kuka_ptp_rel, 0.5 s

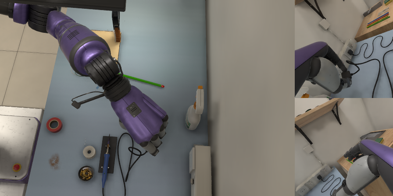R joints 5 26 25 140 31 -66 81, 711 -511 215, 75 56 -36, 62 -78 7, 168, tips 26 -19 216, 37 182 218, 7 183 219, -22 184 213, -49 181 180. L joints 77 5 -53 71 46 -60 3, 996 -111 137, 28 -11 -95, -64 72 -27, 13, tips 27 -54 217, 28 -109 219, 11 -78 109, -18 -74 98, -39 -73 89. Torso joints 315. Camera 991 -409 1196, -1 42 -91, 100 6 2

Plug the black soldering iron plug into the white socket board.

R: PTP_REL {A1 -0.03, A2 0.00, A3 0.04, A4 -0.05, A5 0.05, A6 0.05, A7 -0.03}
L: PTP_REL {A1 2.12, A2 -0.98, A3 -4.50, A4 -3.31, A5 0.18, A6 6.52, A7 -16.69}
L: GRIP(0.0)
